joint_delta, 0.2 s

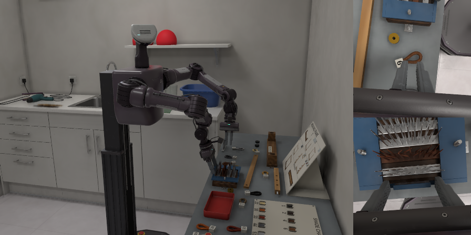R joints 80 -8 -116 86 -66 -28 4, 408 90 54, 34 0 -94, 0 -100 0, 76. L joints 102 66 -126 99 -53 18 -146, 457 300 131, 1 -34 -94, -100 -1 0, 14. Torso joints 759. Base. Camera 662 -1529 768, -26 93 -25, 96 27 -2

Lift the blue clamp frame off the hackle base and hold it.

R500500496504505493498460 B500500500
